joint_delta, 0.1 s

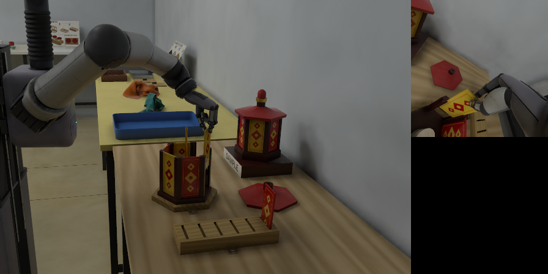R joints 135 32 55 114 -101 -77 105, 507 -88 223, 9 -4 -99, 88 -46 10, 0, tips 13 30 104, 14 43 105, 5 37 57, -8 35 50. Torso joints 731. Base. Camera 343 -1185 564, 13 94 -31, 99 -13 4

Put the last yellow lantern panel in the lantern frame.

R450493467529425528570500t501504499i500497499m500500500r500500500 B500500500
